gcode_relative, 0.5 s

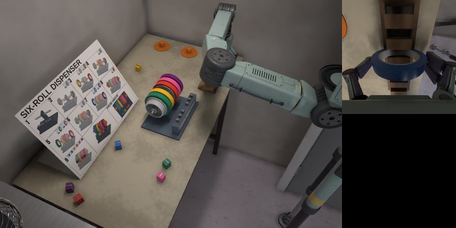R 726 -158 52, 0 0 -100, -95 -31 0, 117. Base. Camera 180 765 864, 45 -49 -74, -74 -67 -1

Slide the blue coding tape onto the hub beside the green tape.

G91 G1 X0.0 Y0.0 Z0.0 A0.0 B0.0 C0.0 S64.9
